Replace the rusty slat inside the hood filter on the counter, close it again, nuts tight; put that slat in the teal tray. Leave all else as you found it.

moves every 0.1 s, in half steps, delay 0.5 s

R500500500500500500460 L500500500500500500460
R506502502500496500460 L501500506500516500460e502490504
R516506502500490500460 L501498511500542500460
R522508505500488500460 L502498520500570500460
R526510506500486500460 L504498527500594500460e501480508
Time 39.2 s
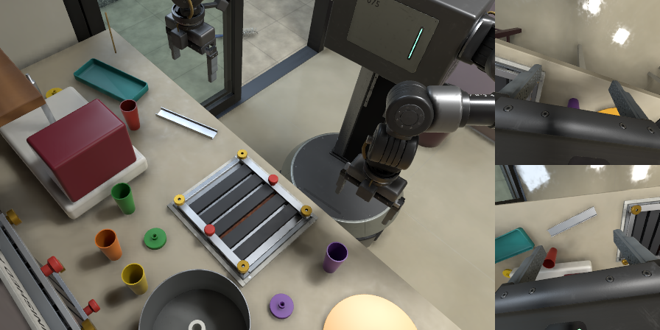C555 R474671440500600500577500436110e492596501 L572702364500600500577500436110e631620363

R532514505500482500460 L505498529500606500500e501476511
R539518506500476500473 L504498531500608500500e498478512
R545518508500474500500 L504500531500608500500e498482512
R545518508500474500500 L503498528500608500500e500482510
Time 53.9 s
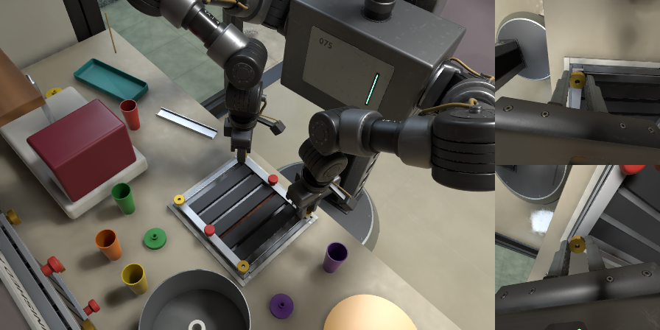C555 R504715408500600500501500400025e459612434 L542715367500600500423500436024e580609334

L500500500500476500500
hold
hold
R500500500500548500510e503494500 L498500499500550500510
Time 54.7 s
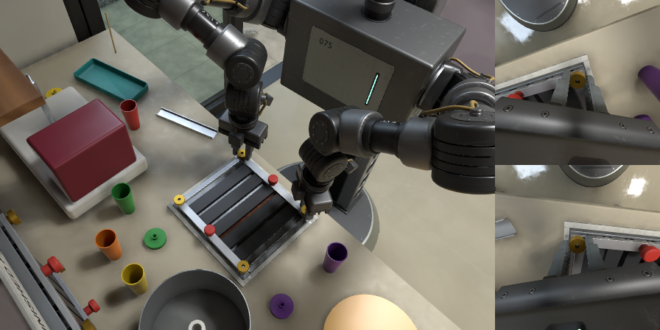C555 R504715408500600500589500454025e459613434 L542715367500600500519500402024e581610334

R502500501500618500500 L500500500500616500500
R502500501500616500500 L500500500500616500500
R500500500500616500500e503496500 L500500500500618500500e500494503
R498500499500616500500 L500500500500616500500
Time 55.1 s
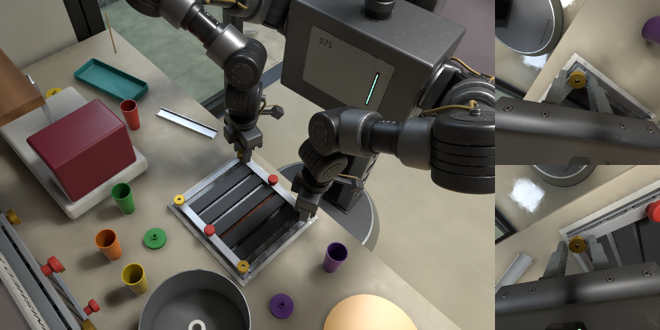C555 R504715408500600500539500408034e459612434 L542715367500600500452500412034e580609334

R500498500499618502500 L502498501500618500500
R502500501500616500500e506496499 L500498503500616500500e502494504
R500500500500618500500 L500500500500618500500
R500500500500616500500 L500500500500616500500e500496503
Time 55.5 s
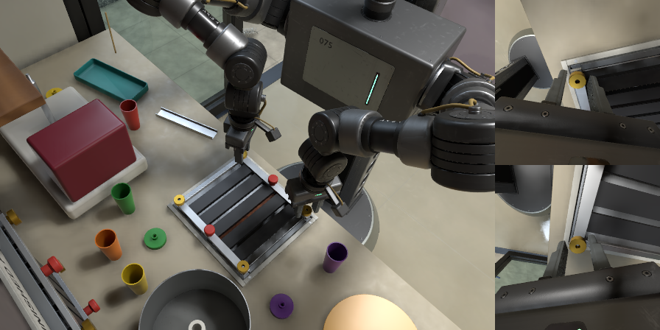C555 R504715408500600500454500411034e459612434 L542715367500600500402500481034e580609334

R500500500500616500500 L500500500502616501500
R500500500502618501500e504496498 L500500500502618501500e500494503
R500500500500616500500 L500500500500614500500
R500500500500616500500e503494500 L500500500500616500500
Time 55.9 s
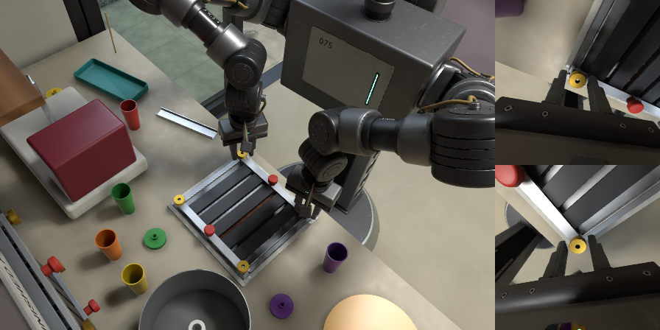C555 R504715408500600500402500480034e460611434 L542715367500600500423500564034e580608335

R500500503500616500500 L499500502500618500500
R500498500500618500500 L500500500500618500500e500496503
R500500500500616500500 L500500500500616500500
R500500500500616500500e506496499 L500498500500616500500e500496503
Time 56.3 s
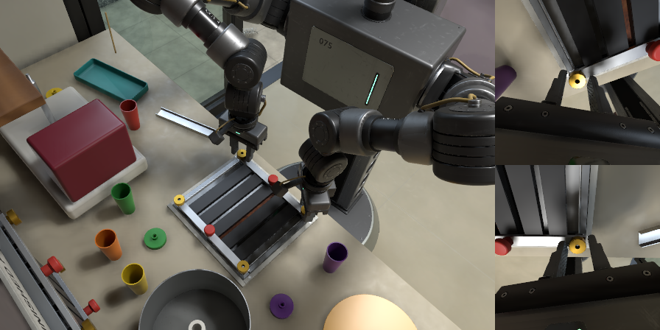C555 R504715408500600500423500563034e460610434 L542715367500600500501500600034e580607335

R500500500500616500500 L500500500500616500500
R500500500500616500500 L502500501500616500500e500496503
R500500500500616500500 L500500500500616500500
R502500501500616500500e504494498 L500500500500616500500e500494503
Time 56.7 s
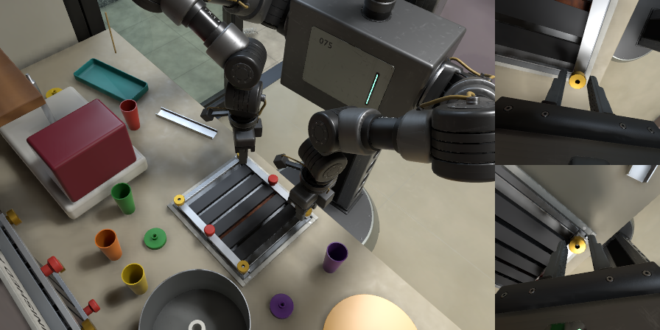C555 R504715408500600500500500600034e461610434 L542715367500600500578500563034e580607336

R502500501501602498484 L500500500500602500484
R500498500501518498500 L501498498500518500500
R500498500500432500500 L500500500500432500500e501500498
R500500500500390500500e503498500 L500500500500390500500
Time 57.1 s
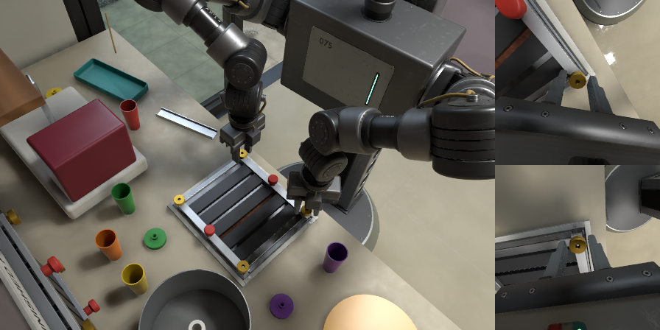C555 R504715408500600500577500564034e461609434 L542715367500600500598500480034e580606337

R500500500500382500500 L500500500500382500500
R500500500500382500492 L500500500500382500500e500504497
R500500500500384500500 L500500500500384500492
R500500500500382500500e500502500 L500500500500382500500e501502498
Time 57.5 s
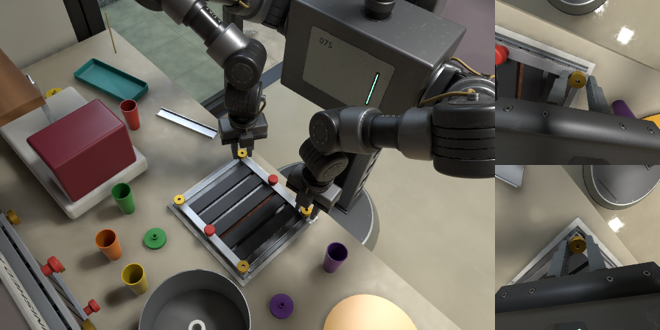C555 R504715408500600500595500531026e461609434 L542715367500600500583500445026e580606337

R500500500500382500500 L500500500500382500500
R500500500500384500500 L500500500500384500500e500502497
R500500500500384500500 L500500500500382500500
R500500500500382500500e499500502 L500500500500382500500e500500497
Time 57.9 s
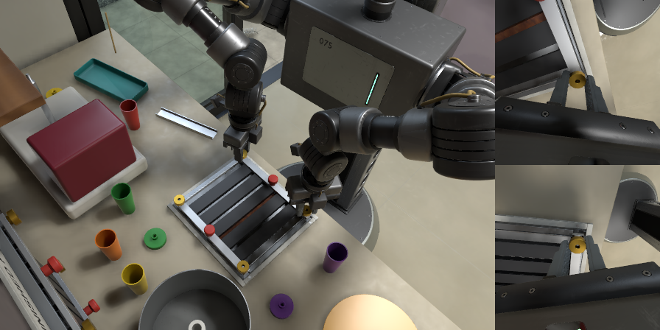C555 R504715408500600500537500593026e461609434 L542715367500600500596500529026e580606336

R500500500500382500500 L500500500500382500500
R500500500500384500500 L500500500500384500500
R500500500501384498500e499500502 L500500500500384500500e501502498
R500500500501384498500 L500500500500384500500
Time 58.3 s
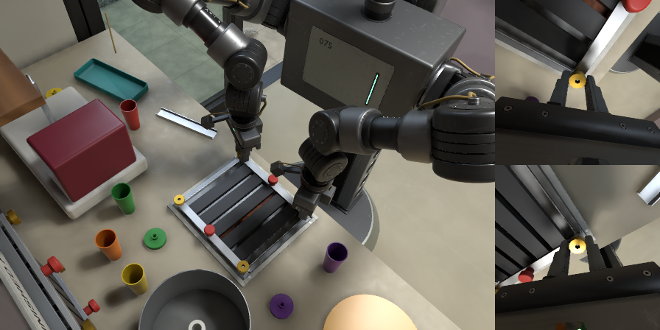C555 R504715408500600500452500588026e461610434 L542715367500600500539500592026e580607336

R500500500500384500500 L500500500500384500500e501500498
R500500500500384500500 L500500500500384500500
R500500500500384500500e494502501 L500500500500386500500
R500500500500384500500 L500500500500384500500
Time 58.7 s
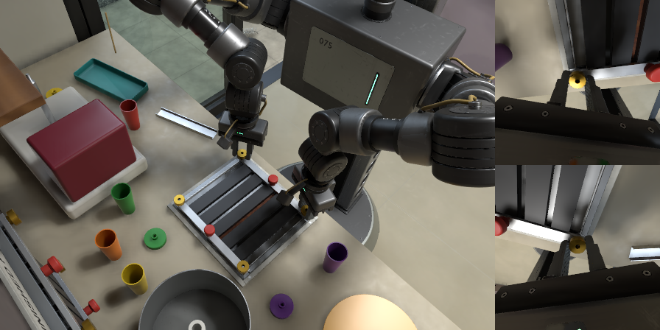C555 R504715408500600500402500518026e460611434 L542715367500600500452500588026e580608335

R500500500500384500500e498500503 L500500500500382500500e500500500
R500500500501384498500 L500500500500384500500
R500500500501384498500e499500502 L500500500500384500500
R500500500500382500500 L500500500500382500500
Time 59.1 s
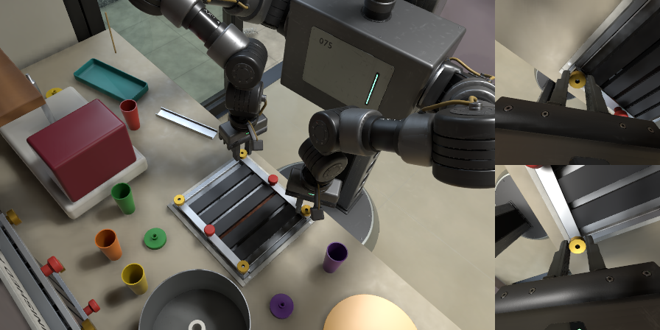C555 R504715408500600500423500436026e460611434 L542715367500600500402500520026e580608335

R500500500500384500500 L500500500500384500500e498500499
R500500500500382500500 L500500500500384500500
R500500500500400500510 L500500500500400500510
R500500500500480500508e502498501 L500500500500480500508e500500503
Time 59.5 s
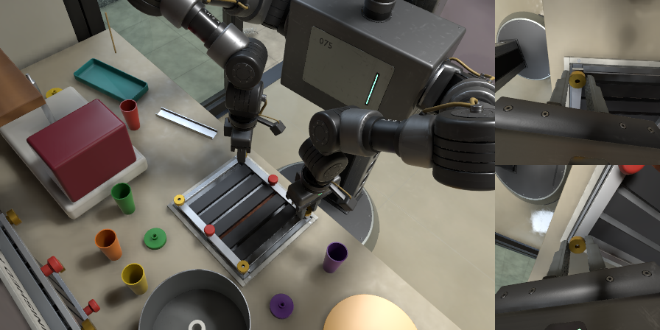C555 R504715408500600500501500400026e460612434 L542715367500600500423500436026e581609334

R500500500500568500500 L500500500500568500500
R499498502500608500500 L500500503500608500500
R500500500500618500500e502496501 L500500500500618500500e499496504
R500500500500618500500 L500500500500618500500
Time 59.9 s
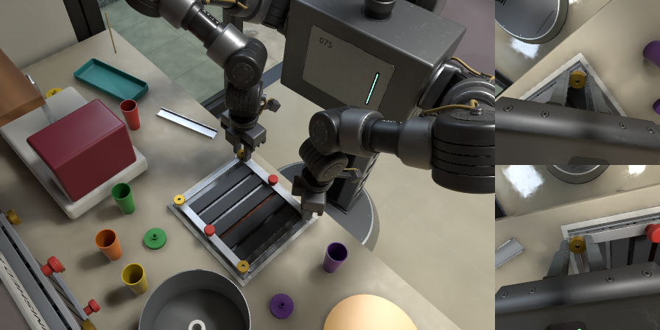C555 R504715408500600500577500436026e459612434 L542715367500600500498500400026e581609333

R500500500500618500500e503494500 L500500500500618500500
R502500501500616500500 L500500500500616500500
R500500500500618500500 L500500500500618500500e499494504
R500500500500616500500 L500500500500616500500
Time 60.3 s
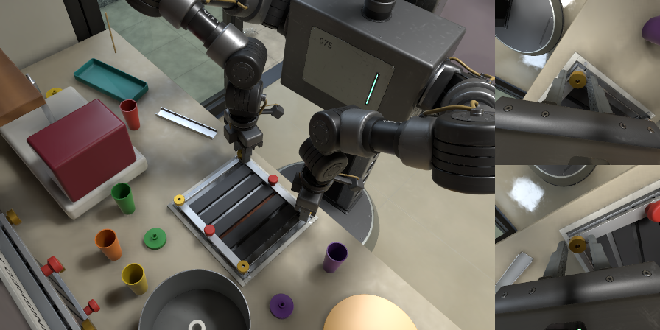C555 R504715408500600500539500408034e459612434 L542715367500600500453500412034e581609333

R500498500500618500500e504494501 L500498500499616502500
R500498500500618500500 L500498500499618502500
R500500500499614502500 L500500500500616500500e499494504
R500500500500616500500 L500500500500616500500
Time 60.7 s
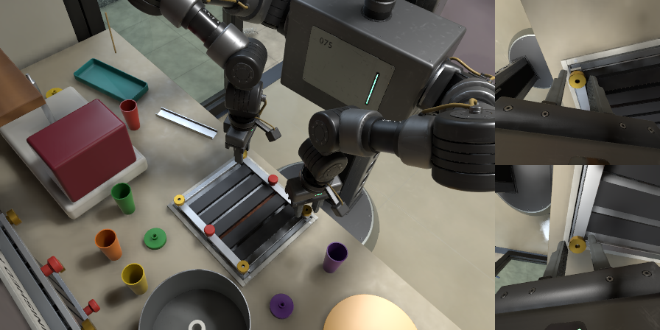C555 R504715408500600500454500411034e460611434 L542715367500600500402500481034e580609334

R500500500500616500500e504494501 L500500500500616500500
R500500500500616500500 L502500501500616500500
R502500501500616500500 L502500501500616500500e499494504
R502500501500616500500 L500500500500616500500
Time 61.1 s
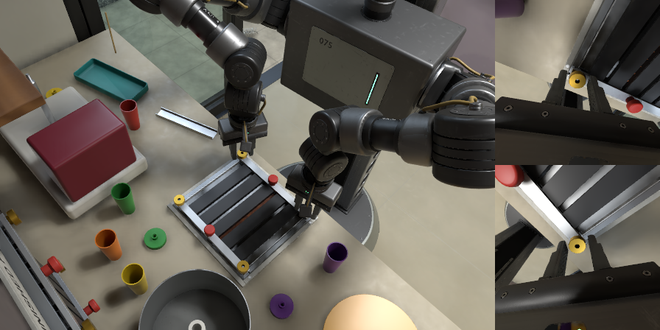C555 R504715408500600500402500481034e460610434 L542715367500600500423500564034e580608335

R500500500500616500500e507494498 L500500500500616500500
R500500500500616500500 L500500500500616500500
R500500500502618501500 L500500500500618500500e499494504
R500500500500618500500 L500500500500618500500
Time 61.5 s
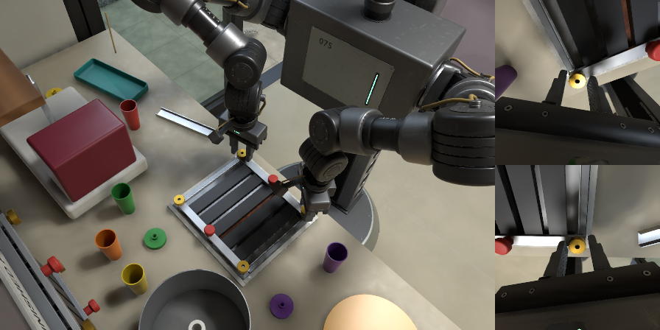C555 R504715408500600500422500563034e460610435 L542715367500600500501500600034e580607335

R500500500500618500500e502496501 L500500500500618500500
R500500500500616500500 L500500500500616500500
R500498500500616500500 L500498500500616500500e498494506
R502500501500618500500 L500498500500618500500
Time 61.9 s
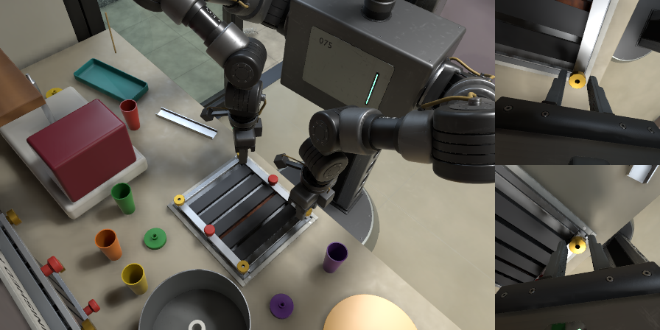C555 R504715408500600500499500600034e461609434 L542715367500600500577500563034e580607336

R502500501500606500500e503496500 L500500500500606500500
R500500500500566500500 L500500500500566500500
R500500500500524500500 L500500500500522500500
R500500500 L500500500500504500500
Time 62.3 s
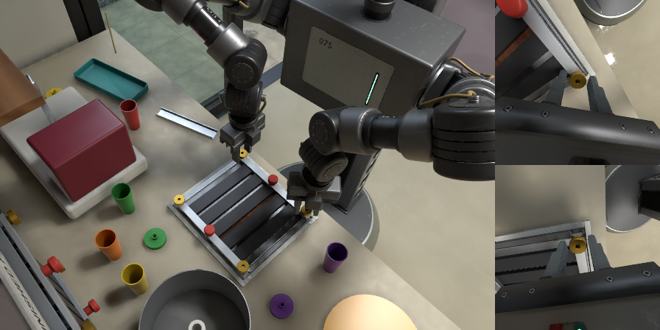C555 R504715408500600500577500564034e461609434 L542715367500600500598500479034e580606336

hold
R500500500500490500484 L500500500500492500484
R500500500500450500500 L502500501500450500500e499496504
R500498500500406500500 L502500501500406500500
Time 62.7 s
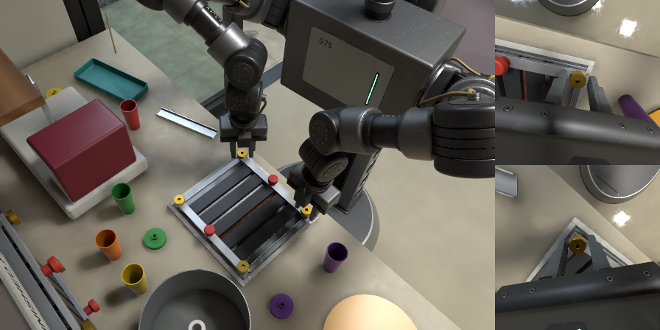C555 R504715408500600500600500506034e462608434 L542715367500600500567500426034e580606337

R500498500500388500500e499500502 L500498500500388500500
R500498500500382500500 L500498500500384500500
R502498501500384500500e500500500 L500498500500384500500e501500498
R500498500500384500500 L500498500500382500500
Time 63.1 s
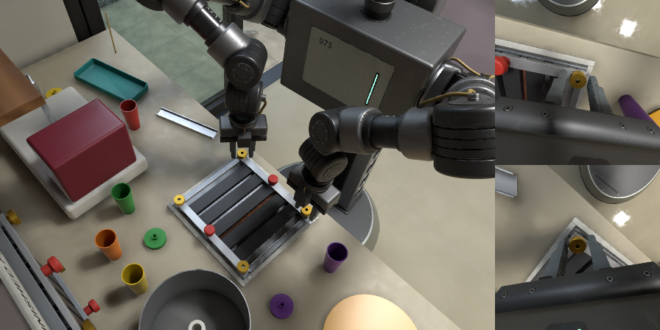C555 R504715408500600500599500513034e462608434 L542715367500600500572500431032e580606337

R500498500500382500500e500500500 L500498500500382500500
R500498500500384500500 L500498500500386500500
R500498500500384500500 L500498500500384500500e500500500
R500498500500384500500 L500498500500382500500
